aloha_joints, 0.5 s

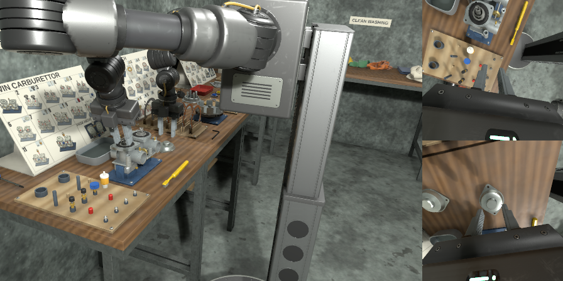R joints 85 25 -116 120 -67 -17 97, 391 -180 917, 0 0 -100, -100 8 0, 40. L joints 100 49 -110 136 -57 -3 85, 379 205 1048, 0 -34 -94, -100 0 0, 24. Torso joints 850. Base. Camera -20 986 1428, 18 -90 -40, -97 -23 6
[1.747, 0.852, -1.920, 2.380, -0.989, -0.048, 1.481, 0.22, 1.491, 0.434, -2.026, 2.102, -1.172, -0.305, 1.698, 0.36, 0.850, 0.000, 0.000, 0.000]

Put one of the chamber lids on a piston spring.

[1.747, 0.852, -1.920, 2.380, -0.989, -0.048, 1.481, 0.22, 1.417, 0.430, -2.042, 2.022, -1.134, -0.354, 1.631, 0.36, 0.850, 0.000, 0.000, 0.000]
